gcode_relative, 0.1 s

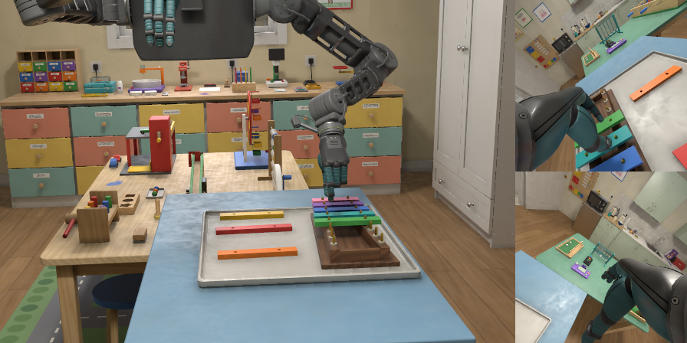R 625 -27 498, 0 0 -100, 100 0 0, 96, tips 15 -12 123, 21 106 124, 4 106 125, -13 107 122. L 408 317 119, 2 0 -100, -100 -2 -2, 20, tips 15 -22 125, 15 -69 126, 7 -44 66, -10 -42 58. Camera 1924 66 555, -97 5 -24, 6 100 -2

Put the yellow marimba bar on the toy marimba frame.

T2 G91 G1 X-16.4 Y-16.4 Z-1.1 A0.0 B0.0 C0.0 S17.2
T2 M100 (middle) -0.5 -0.3 1.7
T2 M100 (ring) 0.0 0.0 1.5
